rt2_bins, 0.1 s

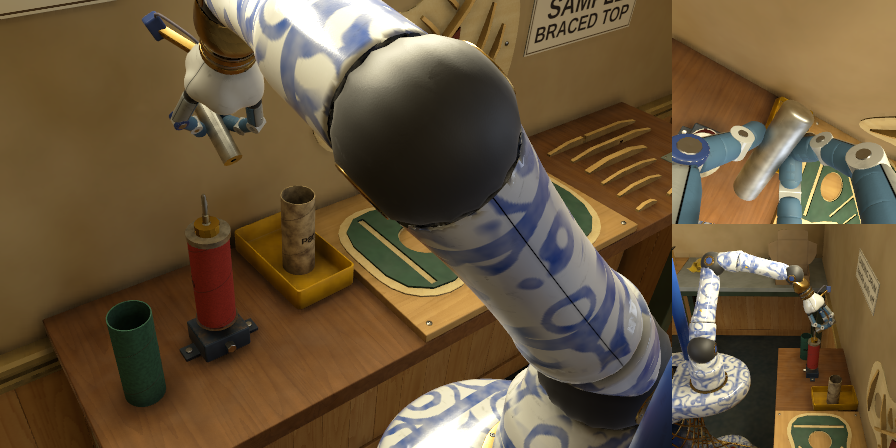R 561 100 321, 56 -15 -81, -6 -99 14, 16, tips 0 -24 147, 7 10 142, -7 10 141. Base. Camera -116 426 706, 64 -49 -59, -59 -81 2

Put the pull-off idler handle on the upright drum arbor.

0 124 131 129 127 110 121 252 128 128 128 128 128 128 128 128 128 128 128 128
